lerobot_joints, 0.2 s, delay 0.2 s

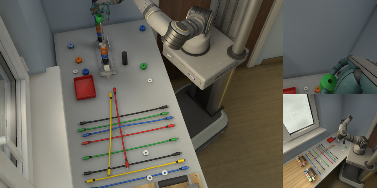R joints -28 68 -109 122 101 73 -26, 395 -291 353, 41 16 -90, 37 -93 0, 19, tips 14 17 91, 15 60 92, 5 38 53. Torso joints 571. Base. Camera 915 683 1344, -35 -45 -82, -79 61 0
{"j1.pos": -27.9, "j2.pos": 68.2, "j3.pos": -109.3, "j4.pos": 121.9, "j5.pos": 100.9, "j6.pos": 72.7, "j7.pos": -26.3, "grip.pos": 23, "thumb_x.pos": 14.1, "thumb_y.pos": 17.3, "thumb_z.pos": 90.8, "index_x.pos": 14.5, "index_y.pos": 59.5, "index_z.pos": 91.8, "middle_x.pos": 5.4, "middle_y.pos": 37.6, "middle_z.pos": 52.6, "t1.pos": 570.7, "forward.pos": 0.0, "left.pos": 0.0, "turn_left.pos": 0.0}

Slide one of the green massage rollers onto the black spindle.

{"j1.pos": -28.2, "j2.pos": 68.6, "j3.pos": -107.6, "j4.pos": 122.8, "j5.pos": 102.3, "j6.pos": 71.6, "j7.pos": -27.1, "grip.pos": 4, "thumb_x.pos": 14.4, "thumb_y.pos": 21.8, "thumb_z.pos": 89.5, "index_x.pos": 15.1, "index_y.pos": 53.8, "index_z.pos": 90.0, "middle_x.pos": 5.4, "middle_y.pos": 37.6, "middle_z.pos": 52.5, "t1.pos": 570.6, "forward.pos": 0.0, "left.pos": 0.1, "turn_left.pos": 0.0}
